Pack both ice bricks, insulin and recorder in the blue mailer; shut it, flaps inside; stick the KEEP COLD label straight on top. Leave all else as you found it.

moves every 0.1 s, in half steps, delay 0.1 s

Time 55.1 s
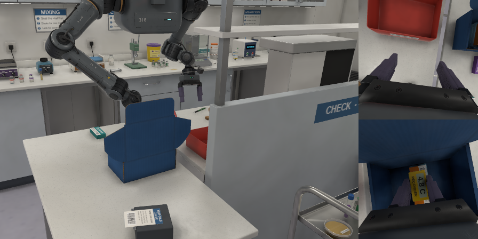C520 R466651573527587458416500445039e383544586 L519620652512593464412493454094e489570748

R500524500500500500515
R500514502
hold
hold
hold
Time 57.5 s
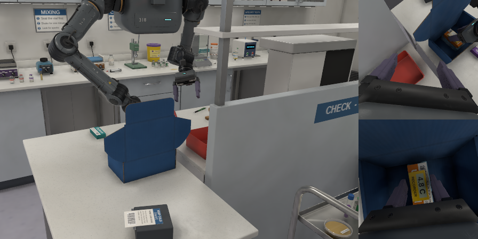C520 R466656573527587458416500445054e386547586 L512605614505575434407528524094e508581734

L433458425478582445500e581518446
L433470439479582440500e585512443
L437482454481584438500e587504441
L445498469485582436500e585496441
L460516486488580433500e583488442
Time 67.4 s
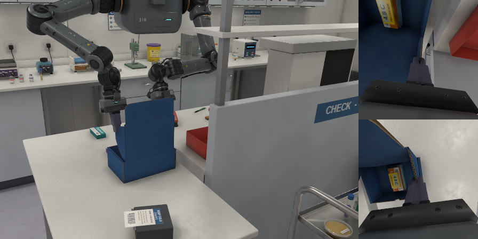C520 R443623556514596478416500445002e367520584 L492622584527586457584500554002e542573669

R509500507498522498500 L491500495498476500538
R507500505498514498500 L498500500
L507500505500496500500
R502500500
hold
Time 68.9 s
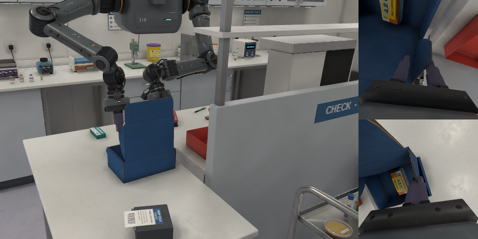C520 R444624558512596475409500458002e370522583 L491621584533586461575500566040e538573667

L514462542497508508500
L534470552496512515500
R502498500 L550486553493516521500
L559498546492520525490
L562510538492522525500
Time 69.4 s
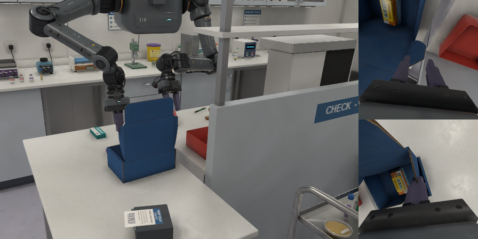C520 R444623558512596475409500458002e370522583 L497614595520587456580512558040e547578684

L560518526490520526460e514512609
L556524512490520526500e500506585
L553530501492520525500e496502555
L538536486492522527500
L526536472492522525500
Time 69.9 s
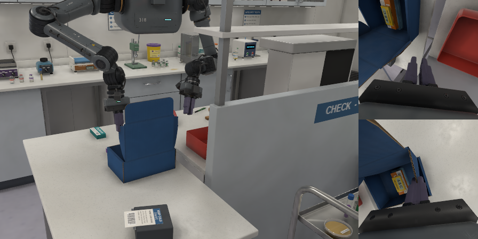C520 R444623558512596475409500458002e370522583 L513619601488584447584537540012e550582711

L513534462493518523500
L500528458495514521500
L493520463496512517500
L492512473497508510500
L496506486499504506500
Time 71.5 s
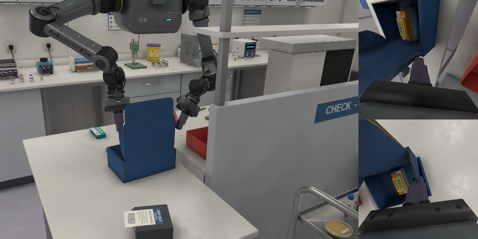C520 R444623558512596475409500458002e370522583 L503632590460575447579558521000e544583702

L456500488
L466500487
L482498490
L492498497
hold
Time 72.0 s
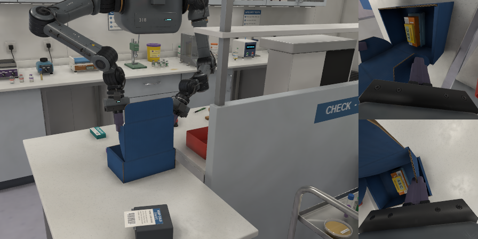C520 R444623558512596475409500458002e370522583 L491633588460575447579557521000e539584700

hold
R499504506493502495500 L492500501
R496510513487504492500 L486502504498498502500
R489516520480500487500 L485502508
R487522522475496483500 L488504512
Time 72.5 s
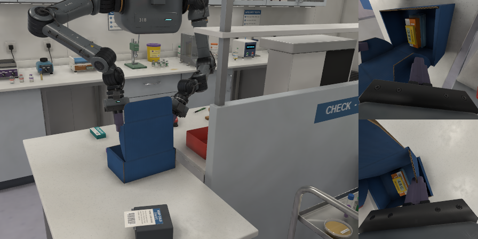C520 R444624559514594470409501460002e367522584 L489633588460574446578558522000e538584701

R485526524473496482500 L490506514
R485526524473498482500 L490508516
R487528522473498482500 L490508518
R485532520475500481500 L490508518
R487534520473500482500 L490510518
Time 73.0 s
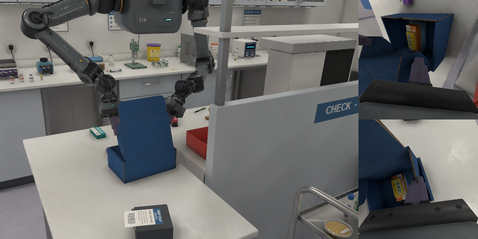C520 R441630564530580448410506457002e357526594 L486635592460574446578558522000e538585705

R487536520473500484500 L490512518
R488536518475498483500 L492514517
R490536516476496485500 L492516517
R492532513478496487500 L492514515
R495526511482498490500 L493510511
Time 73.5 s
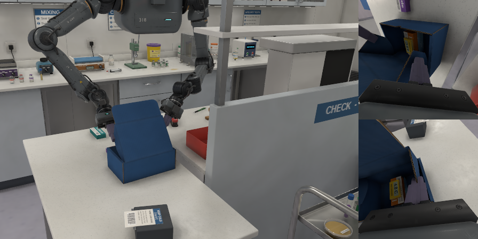C520 R437639568542556429411509455002e362543599 L484638597460574446578558522000e537585709

R497516508491498495500
R501508504 L498500502
L498500500
hold
L500498502
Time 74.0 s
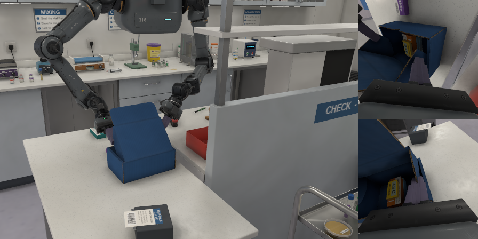C520 R436642569545548425412509453002e365550602 L483640599460574446578558522000e537585710

L514486510
L528476512500502500500
L541478490499504504500
L551486460499508508500
L552492438499510510500e530490429
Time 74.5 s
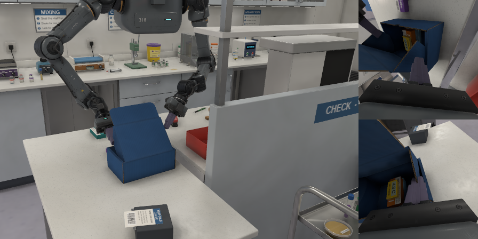C520 R436642569545547424412509453002e365550602 L490636598457573446577560520000e540584711

L546494425498512512540
L539500420494516513540
L525506418490520512540
L497518426485518506540
L469532440480516501540
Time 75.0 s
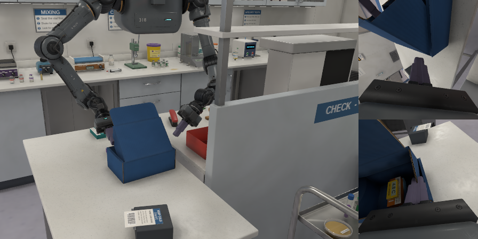C520 R436642569545547424412509453002e365550602 L500636576442564450572569504004e546580688

L458540460482512499540
L460536475486506498540
L469526492489504495540
L478514503493504495535
L489506506
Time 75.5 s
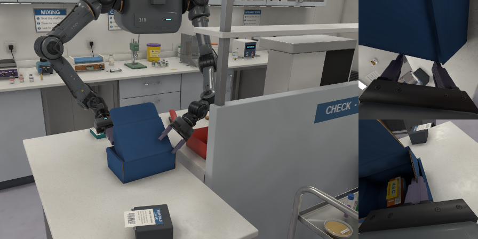C520 R436642569545547425412509453002e365550602 L490644568438558447573568488069e540577675

L496502503498500500500
hold
hold
R496504501502500500538 L501502504500502498500
R494504499 L501502504497504496500
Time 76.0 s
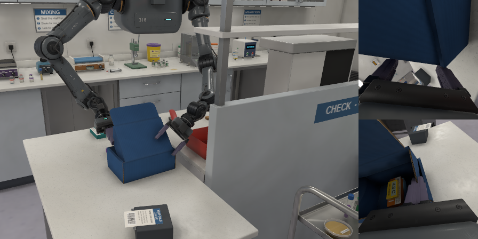C520 R436642569545547425412509453002e365550602 L489645569438557446573567486090e539577675

L501502504497502496500
R496502499502500502500
R498502500
hold
hold
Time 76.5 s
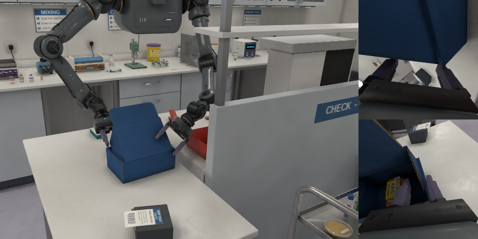C520 R435642568545548425412509453040e365549602 L489645569438557446574565485090e540577676

hold
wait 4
R487490520
R473478538502498502500
R472478546511496508500
R482482543522492513500
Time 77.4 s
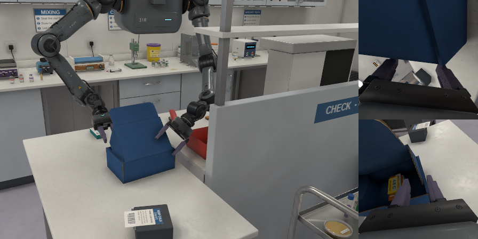C520 R432640574545551426412509452040e362547603 L489645569438557446574565485090e540577676

R491486538526490514500
R495490535529490516500
R499492535531490518500
R501490534533488518500
R501486534533488518500
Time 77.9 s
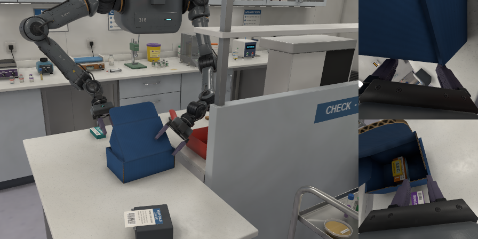C520 R430636584541574447416509447040e352532602 L489645569438557446574565485090e540577676

R503486534533490518500
R507484535533490516500
R507482535533490516500
R509480533535490515500
R513478533535492515494
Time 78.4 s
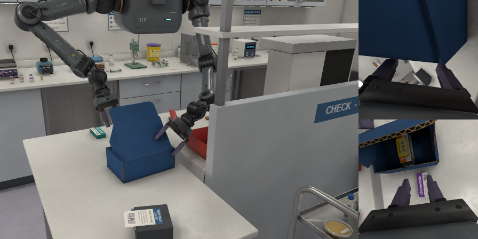C520 R431631594532592476420513442040e348519601 L489645569438557446574565484090e540577676

R515474532533492518500
R518472530533494520460
R524470527533496520500
R528466524533496520500e572504439
R531462522533496522500e580502438
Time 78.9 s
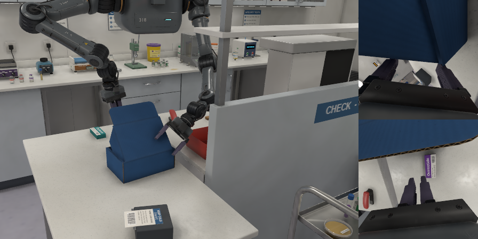C520 R437623603518598507421519442007e357520592 L489645569438557446574565485090e540577676

R535460515532498524500
R538458515530500526500
R540456510528500528500e603490445
R541456504526500529500e610474448
R540458498524498529500e613462456
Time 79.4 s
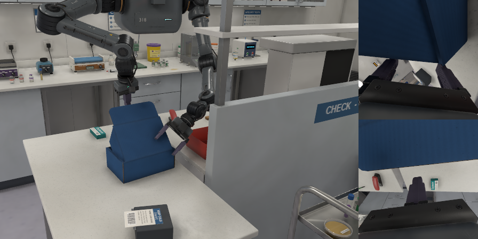C520 R446612607495594534417515446000e380519577 L489645569438558446574565485090e540577676

R536458497523498531500e620452463
R533460493523498531500e616452475
R529464492520498527500e603460487
R525468490518496524500e592468497
R519478493513496518500e575476501
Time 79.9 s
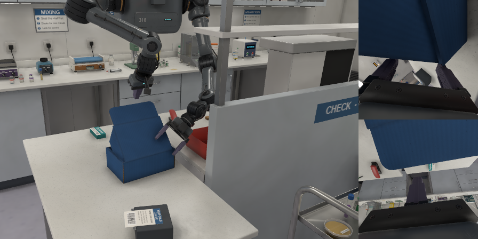C520 R455601605470580552416503446000e411507568 L489645569438557446574565485090e540578676

R514484496510498513500e553484503
Re523490505
hold
R500502500
hold
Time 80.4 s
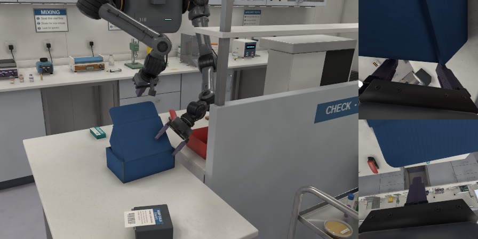C520 R457598604463574556416500445000e422503569 L489645569438557446574565485090e540577676

R500502500
R498514498500498500500e510496503 L498502502
R497528494e520496501 L496502503500498500500
R495538495500496500500e523506503 L495502505
R494546499 L495502505498498498500
R491548507 L497502505497500496500
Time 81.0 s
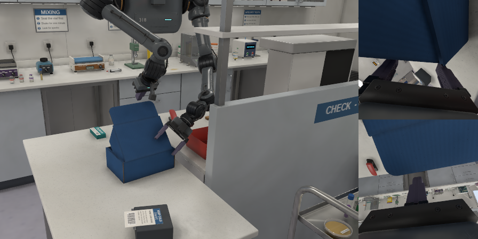C520 R457604603462574556417500444000e426504569 L488645570439557445574565485090e539578677

R486546516498500498500 L497500505497502496500
R488548516493500497500 L496502503497504496500
R488548518493500495500 L496504503497504496500
R490548516493500495500e482534503 L499504504495504495500
R494550513491500495500 L497504505495504497500
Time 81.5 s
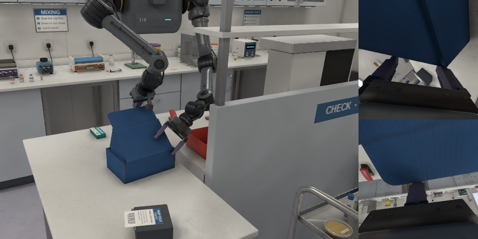C520 R453616608463575554418500443000e425512569 L487645570440557444576563483090e539578678

R495552511491500493500 L497504505498504498500
R499552508491500491500 L495504505498504498500
R499552508489502492500 L493504505498504498500
R503552508486502490500
R508554499484500488500 L491502507500502500500
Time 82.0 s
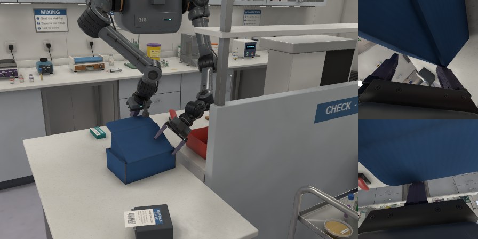C520 R449630612466581548418500443000e422520571 L488645570440557444578559477091e540578678

R513554490482500486500 L491504507500504500500
R521550477479500483500 L489504508500504500500
R529542466477500481500e486518504 L489502506498502500500
R533530459473500482500e474516504 L491502505
R536518453471502480500e468512503
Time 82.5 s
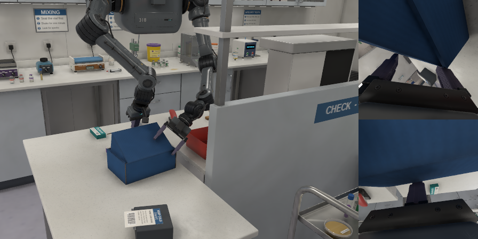C520 R452643610476591534418500443000e419527572 L487645570440558444579556474091e540578678

R536508452469502478500e470502500 L495506505500502500500
R529504460469500478500 L495508507499504496500
R522502469471500478500 L495508507499506494500
R516502473471500480500 L495508507497506494500
R514502482473500482500 L495506505495506495500
